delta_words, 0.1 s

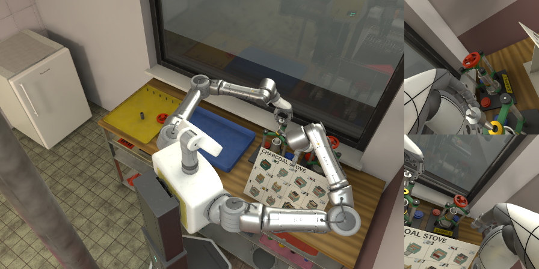R 436 1152 918, 0 100 0, 82 0 58, 104, tips 9 -10 133, 25 112 135, 6 113 135, -11 113 131. L 425 1286 1275, 0 100 0, -98 0 19, 22, tips 15 -31 134, 26 -69 135, 7 -68 135, -11 -47 60. Base. Camera 2407, -1 74 67, 100 1 0

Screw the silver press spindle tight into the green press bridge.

R right 0t500500500m500500500r500500500 L right 1 down 11 tipaway 0 close 15t500478493i498512496m499509497r500501500 B500500500
